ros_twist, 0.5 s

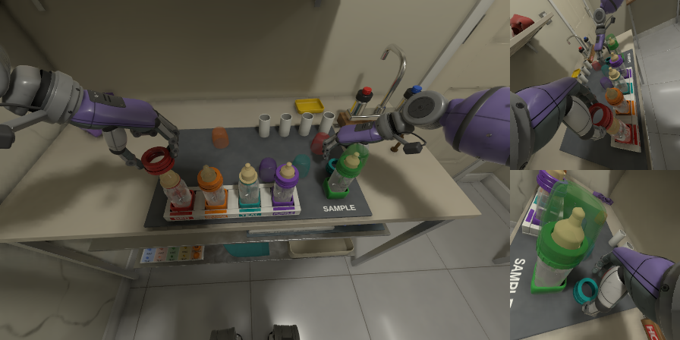R 522 -276 58, 0 -1 -100, 52 85 0, 64, tips 15 7 124, 24 86 126, 6 87 126, -10 40 66. L 416 177 215, 1 0 -100, -52 86 -1, 44, tips 15 -18 125, 24 -78 126, 7 -76 125, -10 -43 56. Base. Head -3 53. Camera 166 -4 489, 61 -3 -80, -5 -100 0

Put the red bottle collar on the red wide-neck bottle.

right_twist: {linear: {x: 0.000, y: 0.000, z: 0.000}, angular: {x: 0.00, y: 0.00, z: 0.00}}
right_gripper: {position: 0.064}
right_thumb: {thumb_x: 0.000, thumb_y: 0.000, thumb_z: 0.000}
right_index: {index_x: 0.000, index_y: 0.000, index_z: 0.000}
right_middle: {middle_x: 0.000, middle_y: 0.000, middle_z: 0.000}
right_ring: {ring_x: 0.000, ring_y: 0.000, ring_z: 0.000}
left_twist: {linear: {x: -0.001, y: 0.000, z: -0.051}, angular: {x: 0.02, y: -0.04, z: 0.00}}
left_gripper: {position: 0.029}
left_thumb: {thumb_x: -0.003, thumb_y: 0.000, thumb_z: -0.001}
left_index: {index_x: 0.002, index_y: 0.002, index_z: 0.000}
left_middle: {middle_x: 0.000, middle_y: 0.000, middle_z: 0.000}
left_ring: {ring_x: 0.000, ring_y: 0.000, ring_z: 0.000}
cmd_vel: {linear: {x: 0.000, y: 0.000}, angular: {z: 0.000}}
head: {pan: 0.00, tilt: 0.00}
